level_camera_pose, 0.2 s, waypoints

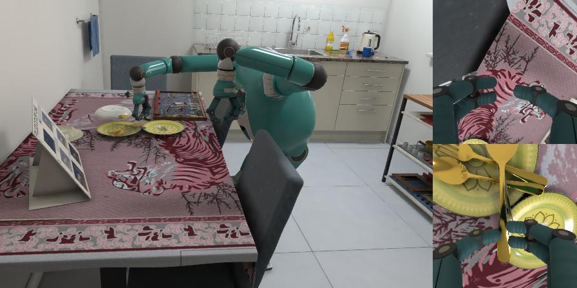R -334 607 1739, 5 99 14, 38 -15 91, 7, tips 0 -14 130, 12 10 130, -12 11 130. L 47 401 1160, 0 100 0, -79 0 -62, 21, tips 0 20 130, 12 -18 130, -12 -18 130. Base. Camera 690, 2 38 92, 100 -6 0
R417652685505599514538485591007t500500500i500500500m500500500 L512600540500600500421500438021t500500500i500500500m500500500 B500500500

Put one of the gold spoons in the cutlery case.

R424648698504599510532489594000t500502498i500497498m500496498 L512600540500600500421500438022t500501500
